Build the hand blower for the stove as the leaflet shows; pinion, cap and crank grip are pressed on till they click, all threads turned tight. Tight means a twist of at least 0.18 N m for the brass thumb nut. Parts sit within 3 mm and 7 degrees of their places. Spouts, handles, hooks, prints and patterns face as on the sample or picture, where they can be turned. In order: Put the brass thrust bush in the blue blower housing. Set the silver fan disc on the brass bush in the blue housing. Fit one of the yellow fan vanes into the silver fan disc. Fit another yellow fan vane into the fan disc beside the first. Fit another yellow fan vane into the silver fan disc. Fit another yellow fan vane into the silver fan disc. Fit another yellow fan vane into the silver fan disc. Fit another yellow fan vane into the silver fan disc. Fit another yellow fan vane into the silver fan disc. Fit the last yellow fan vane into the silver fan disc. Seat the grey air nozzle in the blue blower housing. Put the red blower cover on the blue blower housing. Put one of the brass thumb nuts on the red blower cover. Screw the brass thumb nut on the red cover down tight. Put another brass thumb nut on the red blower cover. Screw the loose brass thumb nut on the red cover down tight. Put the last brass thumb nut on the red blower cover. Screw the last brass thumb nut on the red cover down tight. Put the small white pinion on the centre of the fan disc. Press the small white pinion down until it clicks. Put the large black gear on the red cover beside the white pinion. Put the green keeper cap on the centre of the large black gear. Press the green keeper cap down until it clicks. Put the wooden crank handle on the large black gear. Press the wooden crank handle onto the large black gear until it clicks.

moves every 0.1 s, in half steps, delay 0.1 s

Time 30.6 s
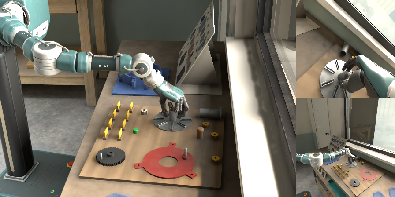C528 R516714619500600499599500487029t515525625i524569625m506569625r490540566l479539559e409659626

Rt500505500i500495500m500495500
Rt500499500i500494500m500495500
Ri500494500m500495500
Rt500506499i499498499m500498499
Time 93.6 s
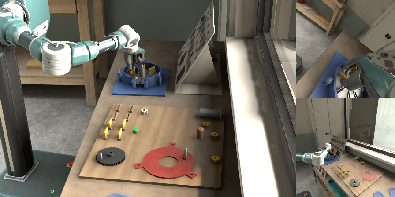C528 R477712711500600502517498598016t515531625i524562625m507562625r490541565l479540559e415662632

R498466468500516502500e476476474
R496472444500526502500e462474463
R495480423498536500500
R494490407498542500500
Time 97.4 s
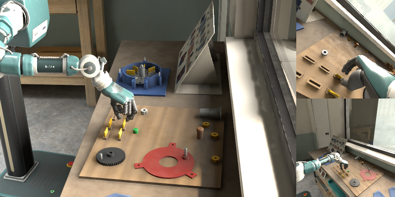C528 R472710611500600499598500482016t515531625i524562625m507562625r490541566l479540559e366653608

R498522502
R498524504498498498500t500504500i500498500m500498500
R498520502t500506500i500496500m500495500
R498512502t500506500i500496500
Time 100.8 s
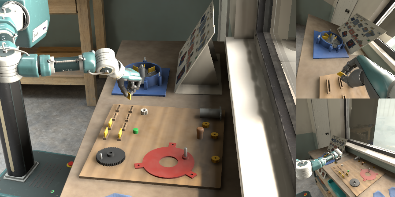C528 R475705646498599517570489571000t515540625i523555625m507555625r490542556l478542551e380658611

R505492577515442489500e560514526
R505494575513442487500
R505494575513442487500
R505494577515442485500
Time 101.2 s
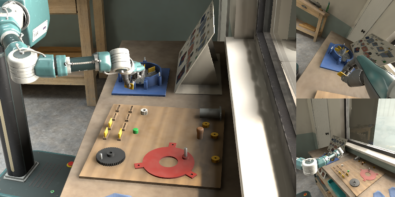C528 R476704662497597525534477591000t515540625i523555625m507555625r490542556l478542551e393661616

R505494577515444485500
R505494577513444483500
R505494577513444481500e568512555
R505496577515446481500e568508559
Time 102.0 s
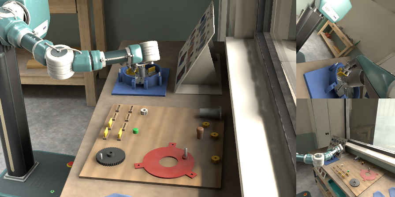C528 R479702693493591541454461580000t515540625i524555625m507555625r490543556l478542551e419667637

R500526530507478492500
R499528518502488494500
R497524508
R498518504500498498500
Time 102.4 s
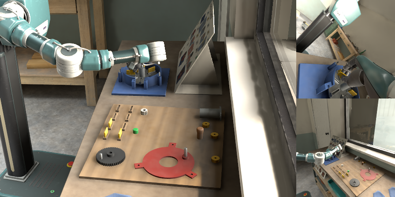C528 R480707700492589544438461568000t515540625i524555625m507555625r490543556l478542551e424670645

R500508504
hold
hold
hold
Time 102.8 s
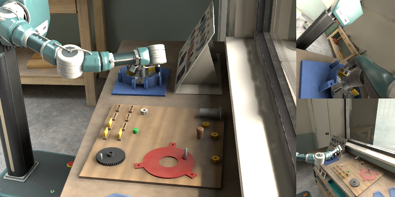C528 R480709700492589545437461567000t515540625i524555625m507555625r490543556l478542551e424671646

hold
R498500502
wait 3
R500504504496500500500
R500508506494500500500
R499508508
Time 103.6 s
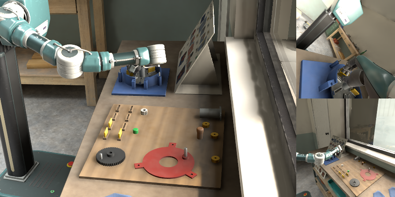C528 R480709700492590544437462568000t515540625i524555625m507555625r490543556l478542551e424671646

R500506506
R500504502
R500502500498500498500
R500502500494502496500e502490496
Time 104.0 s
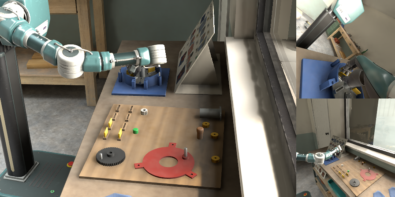C528 R480711701492590542437463568000t515540625i524555625m507555625r490543556l478542551e425672647

R498500500490502493500
R494498502489502491500
R490498501487504489500
R488498503483504489500
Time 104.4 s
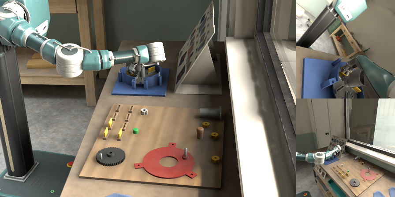C528 R480712700497593537436469571000t515540625i524555625m507555625r490543556l478542551e424670644

R490500505479504491500
R495502512474502498500
R499504514470502506500
R501508516467502508500
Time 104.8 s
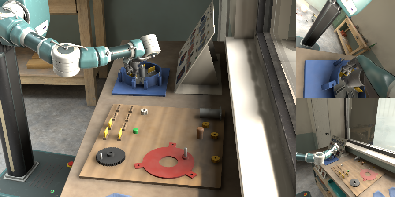C528 R479712700503597523437484576000t514540625i524555625m507555625r490543556l478542551e422667641

R499508514470500506500
R499504508480500505500
R500500504e509488511
Rt502508497m499494497
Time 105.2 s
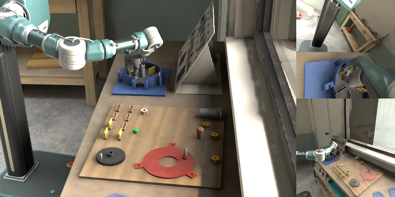C528 R479713702498600504438496578000t514540625i524555625m507555625r490543556l478542551e427663647

R498500502
hold
hold
hold
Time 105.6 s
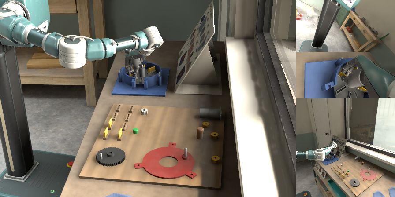C528 R479713702498600503438496578000t515540624i524555625m506555625r490543556l478542551e427662647

hold
hold
hold
R498500502
R498502502
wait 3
Rt501506499i499497499m500497499
Rt500501500i500499500m500499500
Rt500499500i500501500m500501500
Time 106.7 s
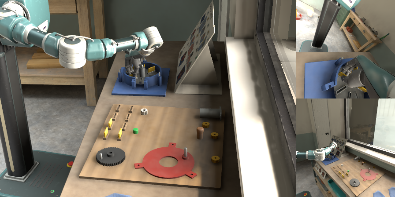C528 R479714702498600503438496578000t515540625i524555625m506555625r490543556l478542551e427662647

Rt500499500i500502500m500502500
Rt500498500i500503500m500502500
Rt500498500i500503500m500503500
Rt500493500i500506500m500506500r500499502l500499501
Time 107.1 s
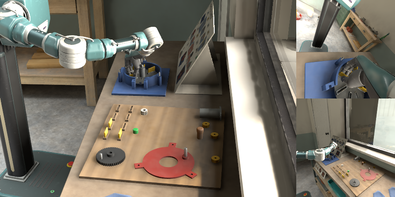C528 R479714701498600503438496578004t514538625i524557625m506557625r490543556l478542551e427662647

Ri500504500m500505500r500497503l501497503
Ri500503500r500498506l500499504
Rl500499503
Rr500500503l501499506
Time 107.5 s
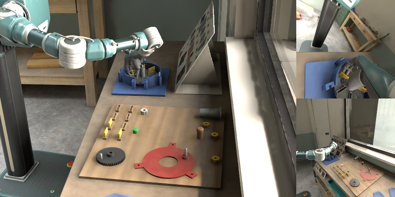C528 R479714702498600503438496578016t514531625i524562625m506562625r490540559l478540553e427662647

Rr500500502
R498496502r500500502
R498490502r500500502
R498484502r500500502
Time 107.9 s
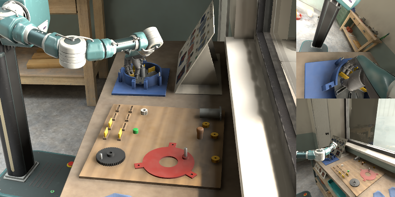C528 R479714702498600503438496578016t514531625i524562625m506562625r490540564l479539559e427662646

R498474500500502500500r500500502
R496466494500506500500
R493464481500516500500
R490468467498528500500
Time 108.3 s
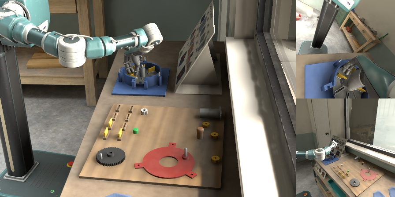C528 R479709701498600503439496579016t514531625i524562625m506562625r490540566l479539559e426660645

R487478451498540502500
R486486439498550502500e444492434
R485494429498556502500e429492427
R483496425498560502500e427492431
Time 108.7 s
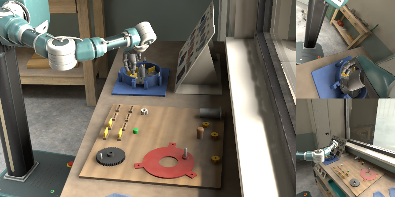C528 R477704691498600503462497593016t514531625i524562625m506562625r490540566l479539559e418659634

R481498425498562502500e418496434
R481498425498562502500e420494442
R481498425498562502500e417492448
R483498425498562502500
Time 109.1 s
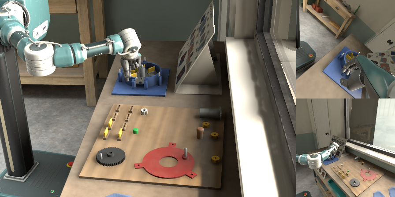C528 R473704675498600502505498600016t514531625i524562625m506562625r490540566l479539559e401657620

R481498425498560502500
R481500423498560500500
R481500423496562500500
R483502425498562502500
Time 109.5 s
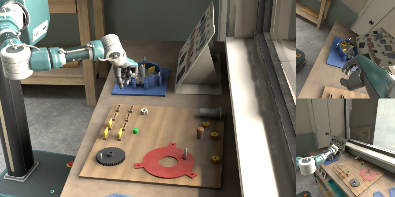C528 R470704659498600502546499589016t514531625i524562625m506562625r490540566l479539559e384655612

R483502425498562502500
R483506425498562500500e433484485
R481506425498562500500
R481506425498560500500
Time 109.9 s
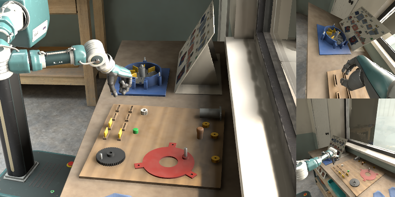C528 R466704643498600501580500560016t514531625i524562625m506562625r490540566l479539559e370653608

R481508425498560502500
R483510425498562502500
R483512427498560500500
R485512433498554500500
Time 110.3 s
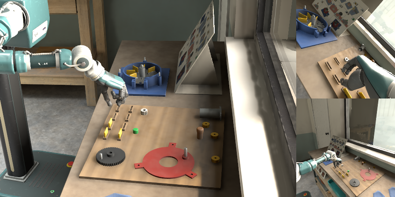C528 R463706627498600501598501521016t514531625i524562625m506562625r490540566l479539559e359652607

R486514445498546500500
R491514459498534500500
R494514478498522500500
R495510488500512500500
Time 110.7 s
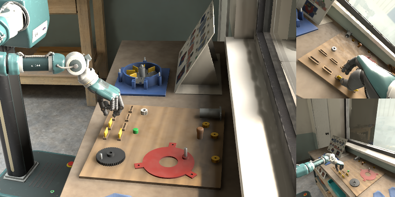C528 R460709615499600501599501488016t514531625i524562625m506562625r490540566l479539559e355652607

hold
hold
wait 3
R500498504
hold
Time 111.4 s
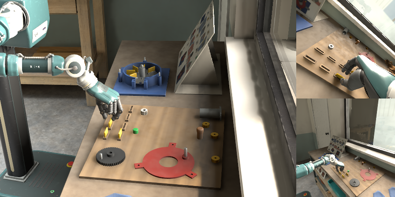C528 R460711613499600501599501483016t514531625i524562625m506562625r490540566l479539559e354652607

hold
R500498502
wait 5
R498504502498500500500
R498512502
R498520504496500498500
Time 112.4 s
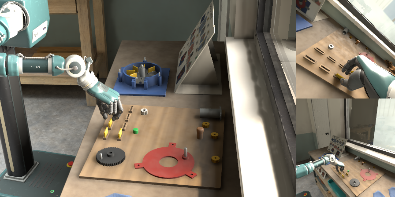C528 R460711613499600500599501483016t514531625i524562625m506562625r490540566l479539559e354652607

R500524504t501505499i500497500m500497500
R498520502t501507500i500495500m500495500
R500512502i500495500
Rt500505500i500494500m500495500
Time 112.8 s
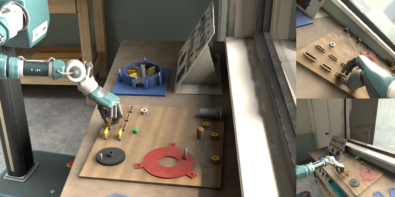C528 R460716613500600499599500483008t515536625i524559626m506559625r490540566l479539559e355653607

Rt500505500i500494500m500495500
R498498502t500505500i500494500m500495500
Rt500503499i499498499m500499499
Rt500508497i499497498m500499498r500500499
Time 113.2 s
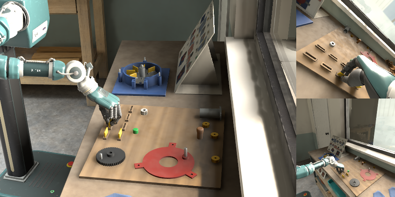C528 R460716613500600499599499483001t515538626i525554626m506554626r490540566l479539559e355653607

Rt501512496i498496498m500497498r500500497l500500498
Rt501511496l501500497
Ri499495498r500500497
Rt501509497i499494498r500500497l501501497
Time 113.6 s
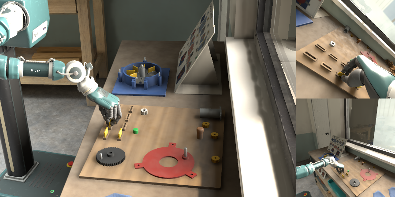C528 R460716613500600499599500483000t515540625i524555626m506555625r490540563l479539557e355653607

Rm500495498r500500497
hold
Rr500501497l500500498
hold
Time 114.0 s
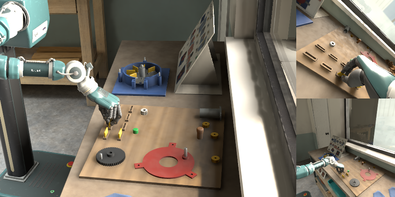C528 R460716613500600499599500483000t515540625i524554626m507555625r490540560l479540555e355653607

hold
R500492502i499495498m499496498r500501498l500501498
R500484504
R501476514498500498500
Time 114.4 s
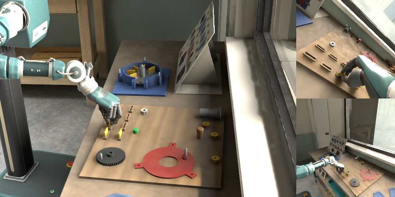C528 R460715613500600499599500483000t515540625i524554626m506555625r490541557l479540552e355653607

R504472526r499501499l500501499
R511468547496498496500
R517468567495498492500e518490499
R524474590493496489500e528494500
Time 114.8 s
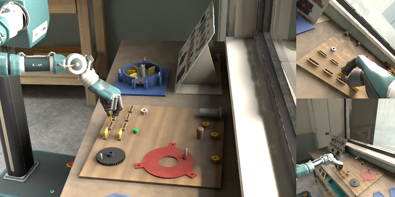C528 R462710619503600497599497483000t515540625i524554626m506555625r490542556l478541551e355653607

R527480604491496487500
R527484610491498487500
R528482612491498487500
R528484612491496487500
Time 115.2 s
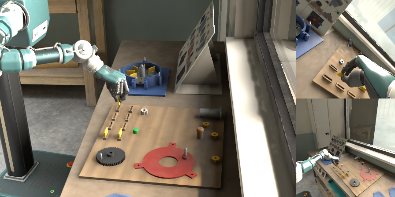C528 R468706639512599491598487486000t515540625i524554626m506555625r490542556l478541551e363653607

R528486614489496487500
R528486614489496487500e589512522
R530486614491498485500e596510531
R528488612491498485500
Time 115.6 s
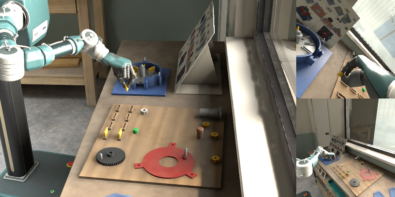C528 R475702662521596484597477490000t515540625i524554626m506555625r490542556l478541551e380656611

R528492612489496487500
R528494610489496487500
R527498606491498487500e594516563
R522508590493498489500e578514562
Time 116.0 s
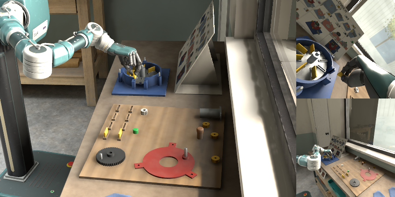C528 R481701684531593478594467494000t515540625i524554626m506555625r490542556l478541551e402659621

R517518571493498491500e559518552
R509528547
R504528528498500496500
R501526512498500498500
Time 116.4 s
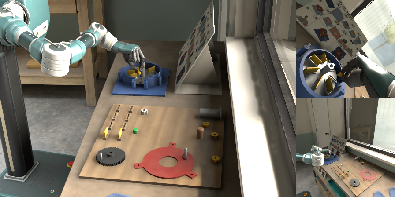C528 R485705697535590475593463496000t515540625i524554626m506555625r490542556l478541551e415663632

R500520506
R500510502
hold
hold
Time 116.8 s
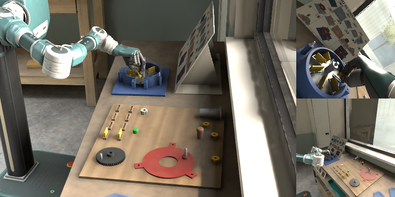C528 R485708698536590474592462496000t515540625i524554626m506555625r490542556l478541551e415666633

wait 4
R500504500502498500500
R500508498504496500500
R500510498
R500508500
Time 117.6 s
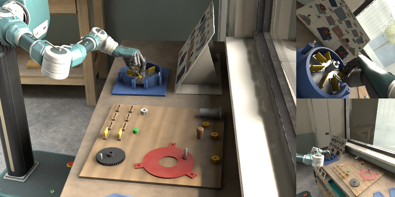C528 R485709697536590476593462497000t515540625i524554626m506555625r490542556l478541551e414666632

R498506502
R496502504500500502500
R496500504500502506500
R500498504501502510500
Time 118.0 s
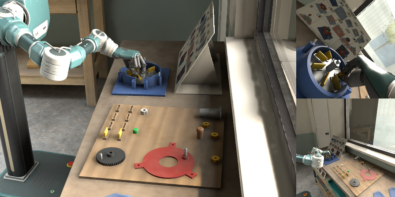C528 R485711697536590477593463497000t515540625i524554626m506555625r490542556l478541551e414667632

R504500506501502514500
R505500508501504518500e515484509
R505500508503504520500
R508498507507504521500
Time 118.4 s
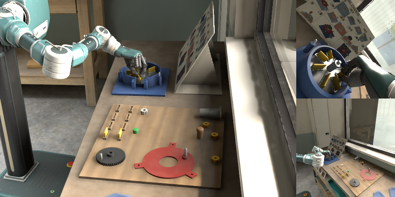C528 R485711698526594477596472495000t515540625i524554626m506555625r490542556l478541551e416665634

R508500501517504519500
R507504492527504518500
R505508488529504518500
R505508492527502516500
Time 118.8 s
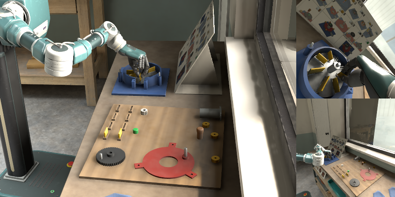C528 R486712698512598487598486490000t515540625i524554626m506555625r490542556l478541551e416664633

R504504498517502509500
hold
hold
hold
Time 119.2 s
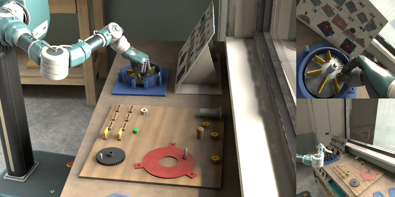C528 R487713697505600500599495487000t515540625i524554626m506555625r490542556l478541551e413666631

hold
hold
R498502500
hold
hold
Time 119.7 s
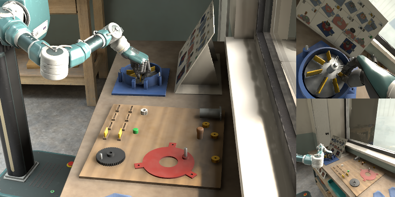C528 R487713697505600499599495487000t515540625i524554626m506555625r490542556l478541551e413666631

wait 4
Rt501505498i499498499m500498499
Rt499500500i500499500m500499500
Rt500499500i500501500m500501500
Rt500499500i500502500m500502500
Rt500498500i500503500m500503500
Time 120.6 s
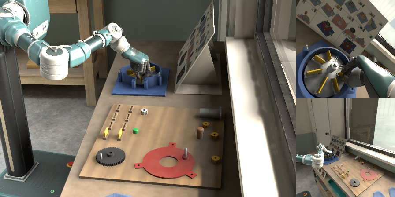C528 R487713697505600499599495487002t515538625i524555626m506555625r490542556l478541551e413666631

Rt500497500i500503500m500503500
Rt500493500i500506500m500506500r500499502l500500502
Rm500504500r500498506l500499503
Rt500496500l501498506
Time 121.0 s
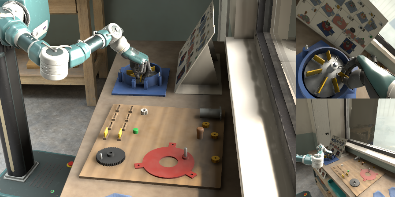C528 R487713697505600499599495487010t515535625i524559626m506559625r490542557l478541551e413666631

hold
Rr500500502l500500503
Rr500500502l500500502
Rr500500502l500500502
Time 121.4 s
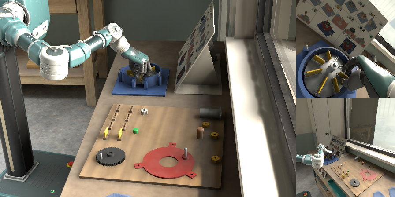C528 R487713697505600499599495487016t515531625i524562626m506562625r490540563l478540558e413666631

Rr500500502
R498496502r500500502
R498490502
R498480500
R498472496
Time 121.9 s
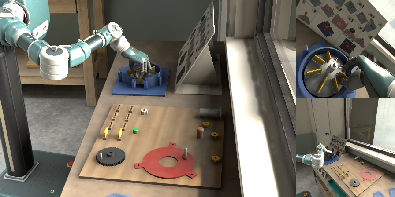C528 R487712697505600499599495487017t515531625i524562626m506562625r490540566l478539559e413666631

R497466484e491478487
R492466467e480472477
R490470443
R485482421500500502500
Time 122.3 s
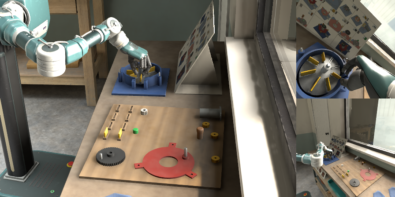C528 R486706692505600499599495487017t515531625i524562626m506562625r490540566l478540559e411661628

R483488405500502502500
R481494396
R479496392
R481498390500502502500e419486458
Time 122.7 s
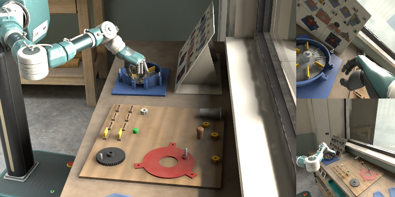C528 R483704671504600499599496486017t515531625i524562626m506562625r490540566l478540559e398659619

R481498390e426482467
R481498392
R479498390
R479500390500502502500
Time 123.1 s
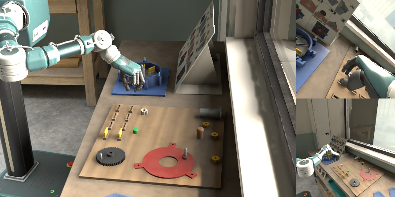C528 R479703649503600499599497485017t515531625i524562626m506562625r490540566l478540559e382657611

R479504390
R481506392
R481510392498502500500
R481510392e462490493
